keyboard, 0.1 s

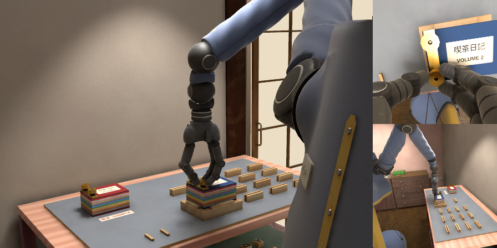R 36 422 1279, -1 100 0, 93 1 37, 13, tips 0 -19 176, 15 15 178, -15 16 178. Base. Camera 552, 0 20 98, 100 2 0

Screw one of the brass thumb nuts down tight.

> a1 k1 e10 x13 thumb 0 1 0 index 0 -2 0 middle 0 -1 0
